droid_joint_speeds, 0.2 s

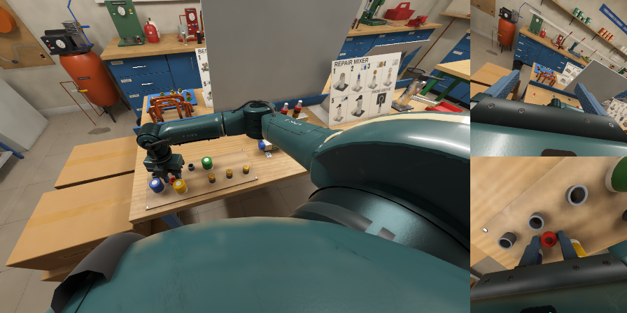R joints 69 16 -87 78 -107 83 100, 484 -36 15, -2 3 -100, -62 -79 -1, 38. L joints 70 45 -8 137 67 -96 -127, 406 194 509, 88 -42 -23, -36 -90 25, 110. Torso joints 481. Base. Head -35 50. Camera 93 -45 517, 53 -37 -76, -58 -82 0

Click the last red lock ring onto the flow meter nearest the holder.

[0.00, 0.00, 0.00, 0.00, 0.00, 0.00, 0.00, 1.00, 0.00, 0.00, 0.00, 0.00, 0.00, 0.00, 0.00, 0.00, 0.000, 0.000, 0.000, 0.00, 0.00, 0.00]
